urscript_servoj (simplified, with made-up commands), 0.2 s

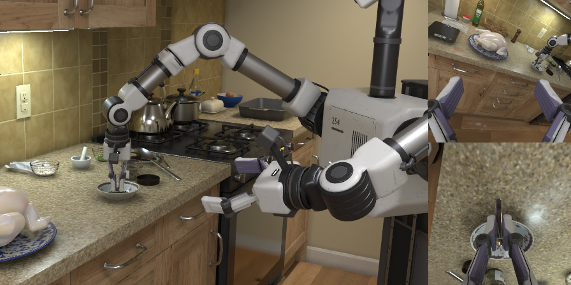R joints 126 12 79 -20 -49 109, 629 -372 56, -4 -14 -99, 96 -26 0, 7. L joints 150 50 96 53 -53 78, 612 356 274, 54 -82 -16, -73 -56 39, 96. Torso joints 670. Camera 966 1229 554, -35 -91 -22, -93 35 4
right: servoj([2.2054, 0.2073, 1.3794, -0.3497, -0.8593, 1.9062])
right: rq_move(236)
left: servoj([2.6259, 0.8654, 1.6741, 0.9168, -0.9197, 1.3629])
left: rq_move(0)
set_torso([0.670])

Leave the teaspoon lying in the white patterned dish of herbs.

right: servoj([2.1815, 0.1786, 1.3745, -0.4055, -0.8641, 1.9675])
right: rq_move(185)
left: servoj([2.6268, 0.8664, 1.6747, 0.9159, -0.9199, 1.3629])
